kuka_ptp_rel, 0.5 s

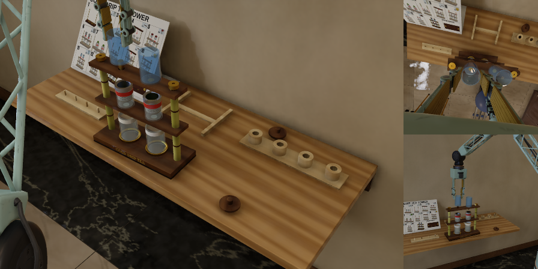R joints -19 36 91 0 54 31, 805 272 387, 0 0 -100, -20 -98 0, 56. Torso joints 162. Base. Camera -164 -387 957, 72 30 -63, 39 -92 0

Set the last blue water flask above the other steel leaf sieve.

PTP_REL {A1 0.00, A2 1.15, A3 1.00, A4 0.01, A5 -2.15, A6 -0.01}
GRIP(47.3)
